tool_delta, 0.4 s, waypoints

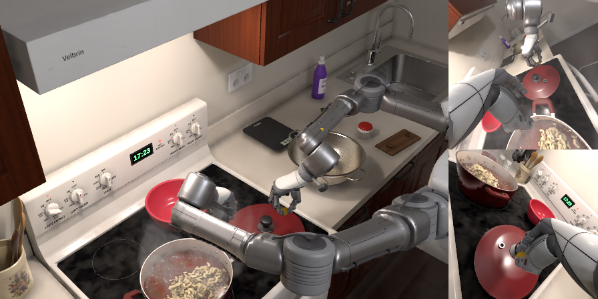R 182 1121 1171, 1 100 0, -100 1 8, 10, tips 16 34 134, 25 57 135, 6 63 135, -11 47 60. L -14 1003 998, 0 100 0, -41 0 -91, 56, tips 13 -15 134, 26 -87 135, 7 -87 135, -11 -43 71. Base. Camera 1248, -1 60 80, 100 1 0

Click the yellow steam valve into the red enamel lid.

R543539535499501494490t499526490i497489495m499484491r499500500 L500500500500500500499t500500500i500500500m499500500r500500499 B500500500
